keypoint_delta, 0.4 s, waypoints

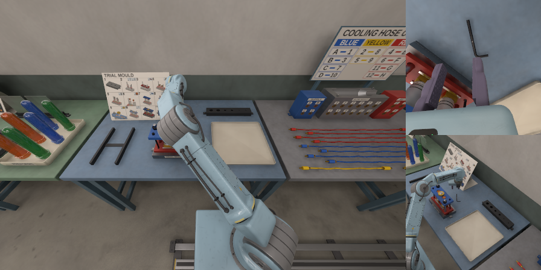R -159 492 628, -18 98 12, 55 0 84, 40. Base. Head 0 47. Camera 618, 0 73 68, 100 0 0

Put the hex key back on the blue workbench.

done
